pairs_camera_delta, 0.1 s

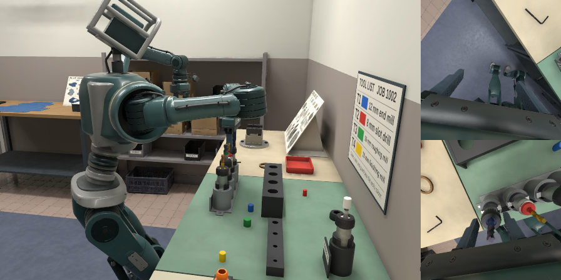R 79 27 1271, 0 96 27, -28 26 -92, 51. L -133 -140 1526, 0 96 27, 43 25 -87, 110. Base. Camera 512, 0 -96 -27

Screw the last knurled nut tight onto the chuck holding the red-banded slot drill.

R: position x=+0 y=-31 z=-9 | L: position x=+0 y=+0 z=+0 | base forward=+0 left=+0 turn_left=+0.0
